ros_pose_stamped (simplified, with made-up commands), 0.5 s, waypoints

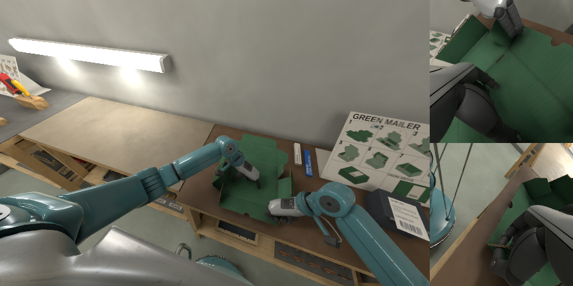R 344 -137 26, -1 -17 -98, 4 98 -17, 0, tips 17 36 107, 19 51 108, 6 44 70. L 451 -6 14, 1 0 -100, -2 100 0, 70, tips 15 12 123, 14 -102 125, 7 -44 74. Base. Head 19 47. Camera 127 26 587, 65 22 -73, 32 -95 0
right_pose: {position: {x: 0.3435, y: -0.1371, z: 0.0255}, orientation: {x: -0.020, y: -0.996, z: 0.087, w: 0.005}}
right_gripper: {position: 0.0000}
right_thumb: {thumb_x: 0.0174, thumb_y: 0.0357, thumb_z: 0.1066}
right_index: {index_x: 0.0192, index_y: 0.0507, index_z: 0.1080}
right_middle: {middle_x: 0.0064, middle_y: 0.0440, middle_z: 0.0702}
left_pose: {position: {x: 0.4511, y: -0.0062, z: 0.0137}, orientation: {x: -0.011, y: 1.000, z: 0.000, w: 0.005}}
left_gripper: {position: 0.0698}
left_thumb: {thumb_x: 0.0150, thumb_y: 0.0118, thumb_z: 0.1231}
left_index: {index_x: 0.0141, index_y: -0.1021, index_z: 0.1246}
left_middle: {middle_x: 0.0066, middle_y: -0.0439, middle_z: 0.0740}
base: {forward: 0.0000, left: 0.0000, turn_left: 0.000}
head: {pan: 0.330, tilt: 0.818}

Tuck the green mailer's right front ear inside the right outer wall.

right_pose: {position: {x: 0.3777, y: -0.1384, z: 0.0459}, orientation: {x: -0.020, y: -0.991, z: 0.133, w: 0.004}}
right_thumb: {thumb_x: 0.0195, thumb_y: 0.0504, thumb_z: 0.0972}
right_index: {index_x: 0.0230, index_y: 0.0370, index_z: 0.0975}
right_middle: {middle_x: 0.0064, middle_y: 0.0444, middle_z: 0.0653}
left_pose: {position: {x: 0.4494, y: -0.0008, z: -0.0021}, orientation: {x: -0.012, y: 0.999, z: 0.029, w: 0.001}}
left_gripper: {position: 0.0544}
left_thumb: {thumb_x: 0.0159, thumb_y: 0.0099, thumb_z: 0.1241}
left_index: {index_x: 0.0162, index_y: -0.0894, index_z: 0.1274}
left_middle: {middle_x: 0.0066, middle_y: -0.0440, middle_z: 0.0740}
